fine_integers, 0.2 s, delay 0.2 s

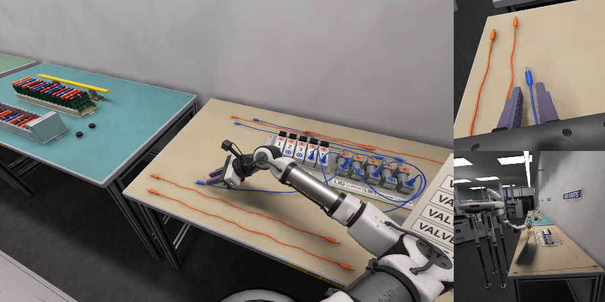R 634 255 43, -12 75 -65, 99 16 0, 21. Base. Camera 246 32 593, 67 29 -69, 39 -92 0
63359,25463,4327,-15455,-18143,-7136,2125,0,0,0

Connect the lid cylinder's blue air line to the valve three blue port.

62819,29028,1887,-15368,-18144,-7133,2125,6,1,1
